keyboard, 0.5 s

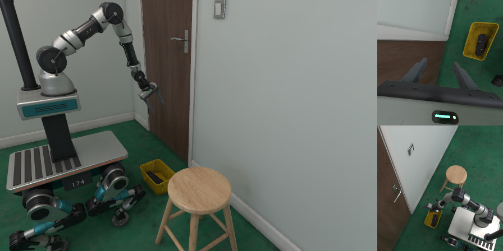R -199 525 1396, 37 86 34, -68 50 -53, 82. Camera 1120, 1 43 90, 100 -2 0

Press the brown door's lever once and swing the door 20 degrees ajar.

> d10 r114 w52 i6 l10 x3
